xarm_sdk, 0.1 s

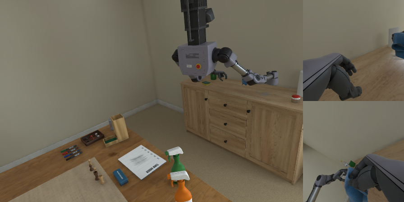R 540 -295 1031, -25 97 3, 96 25 -10, 0, tips 15 42 124, 21 53 126, 5 49 126, -12 43 55, -28 40 51. L 621 8 959, -6 -53 -85, -84 49 -25, 40, tips 15 -19 124, 23 -75 125, 5 -74 125, -11 -40 66, -27 -38 59. Base. Camera -1523 -821 1737, 67 64 -39, 63 -76 -16
right.set_servo_cartesian([539.9, -294.9, 1030.9, -72.0, -84.1, -3.7])
right.set_gripper_position(0)
right.move_thumb(14.6, 41.7, 124.3)
right.move_index(20.9, 52.6, 125.8)
right.move_middle(5.0, 49.1, 126.1)
right.move_ring(-11.8, 42.7, 55.5)
right.move_little(-27.7, 40.0, 51.0)
left.set_servo_cartesian([621.1, 8.0, 959.2, -163.7, -27.9, -128.0])
left.set_gripper_position(354)
left.move_thumb(15.2, -19.3, 124.4)
left.move_index(23.0, -74.5, 125.3)
left.move_middle(5.0, -74.0, 125.4)
left.move_ring(-11.3, -40.1, 65.6)
left.move_little(-27.1, -37.8, 59.0)
base.move(0.0, 0.0, 0.0)

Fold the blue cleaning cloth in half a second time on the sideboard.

right.set_servo_cartesian([540.0, -294.9, 1031.0, -71.6, -84.1, -4.1])
right.move_thumb(19.4, 73.8, 107.1)
right.move_index(19.9, 34.4, 116.9)
right.move_middle(5.0, 32.4, 115.2)
right.move_ring(-11.6, 42.6, 55.6)
right.move_little(-27.3, 39.3, 51.5)
left.set_servo_cartesian([621.1, 8.0, 959.2, -163.8, -27.9, -128.0])
left.set_gripper_position(359)
left.move_thumb(15.3, -18.6, 124.5)
left.move_index(22.6, -74.6, 125.3)
left.move_middle(5.0, -74.5, 125.3)
left.move_ring(-11.5, -40.1, 65.7)
left.move_little(-27.4, -37.8, 59.1)
base.move(-0.2, 0.0, 0.0)
